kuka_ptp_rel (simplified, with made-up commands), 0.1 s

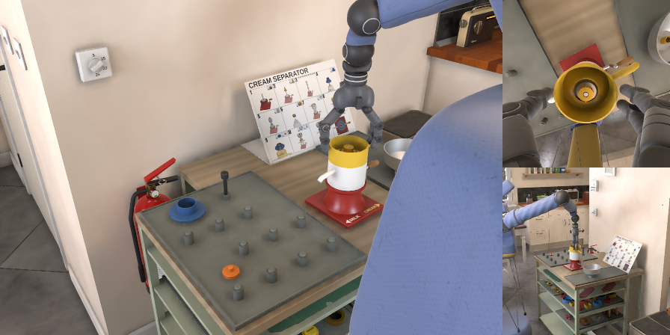R joints 122 35 -123 114 -67 17 -90, 705 -185 222, 1 1 -100, -26 -97 -1, 116, tips 0 -70 177, 15 68 178, -15 68 178. Torso joints 663. Base. Camera -289 521 849, 80 -33 -51, -39 -92 -3

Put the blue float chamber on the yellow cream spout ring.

PTP_REL {A1 1.00, A2 -0.12, A3 0.73, A4 -0.28, A5 -0.93, A6 1.36, A7 -0.12}
GRIP(113.9)
SET_thumb({thumb_x 0.0, thumb_y 3.3, thumb_z 0.0})
SET_index({index_x 0.0, index_y -2.7, index_z 0.0})
SET_middle({middle_x 0.0, middle_y -3.3, middle_z 0.1})
